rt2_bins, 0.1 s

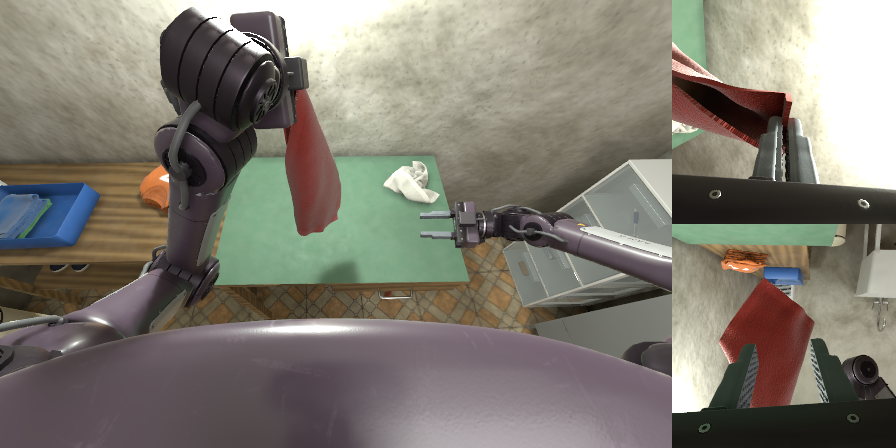R 450 -238 273, 14 96 -26, -98 11 -14, 42. L 504 69 636, 86 -9 -50, 50 5 86, 3. Base. Head 0 60. Camera 122 -3 854, 50 0 -87, 0 -100 0

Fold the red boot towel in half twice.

0 128 128 128 128 128 128 157 128 128 128 128 128 128 254 128 128 128 128 128
